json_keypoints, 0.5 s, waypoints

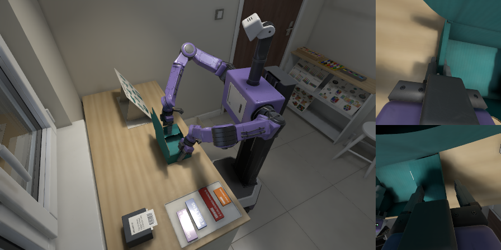R 503 -149 819, 9 4 -100, 12 -99 -3, 78. L 478 70 766, 48 8 -87, 13 -99 -2, 13. Base. Camera 652 797 1746, -22 -70 -69, -96 28 2
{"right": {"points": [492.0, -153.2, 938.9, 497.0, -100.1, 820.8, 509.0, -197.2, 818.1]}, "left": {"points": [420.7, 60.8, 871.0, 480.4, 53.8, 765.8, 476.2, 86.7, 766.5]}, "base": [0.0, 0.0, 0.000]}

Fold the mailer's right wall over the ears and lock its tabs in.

{"right": {"points": [452.5, -163.1, 887.0, 499.5, -110.7, 778.2, 511.9, -207.7, 780.8]}, "left": {"points": [421.1, 58.8, 869.3, 480.1, 60.4, 764.4, 477.6, 80.2, 765.2]}}
